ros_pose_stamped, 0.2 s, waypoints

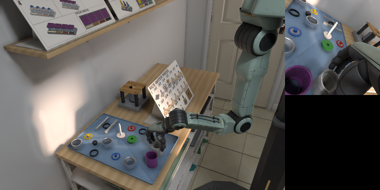R 386 239 68, 0 0 -100, 96 -29 0, 59, tips 19 17 149, 31 95 150, 8 96 150, -13 48 79. Base. Camera -70 902 877, 53 -66 -53, -80 -59 -6
pose: {position: {x: 0.3860, y: 0.2393, z: 0.0683}, orientation: {x: 0.803, y: 0.596, z: 0.000, w: 0.000}}
gripper: {position: 0.0591}
thumb: {thumb_x: 0.0195, thumb_y: 0.0174, thumb_z: 0.1485}
index: {index_x: 0.0306, index_y: 0.0954, index_z: 0.1499}
middle: {middle_x: 0.0079, middle_y: 0.0958, middle_z: 0.1498}
ring: {ring_x: -0.0133, ring_y: 0.0481, ring_z: 0.0794}
base: {forward: 0.0000, left: 0.0000, turn_left: 0.000}

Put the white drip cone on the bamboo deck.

pose: {position: {x: 0.3861, y: 0.2392, z: 0.0686}, orientation: {x: 0.803, y: 0.596, z: 0.000, w: 0.000}}
gripper: {position: 0.0524}
thumb: {thumb_x: 0.0195, thumb_y: 0.0204, thumb_z: 0.1485}
index: {index_x: 0.0306, index_y: 0.0904, index_z: 0.1499}
middle: {middle_x: 0.0078, middle_y: 0.0908, middle_z: 0.1497}
ring: {ring_x: -0.0133, ring_y: 0.0480, ring_z: 0.0789}
base: {forward: -0.0001, left: 0.0000, turn_left: 0.000}
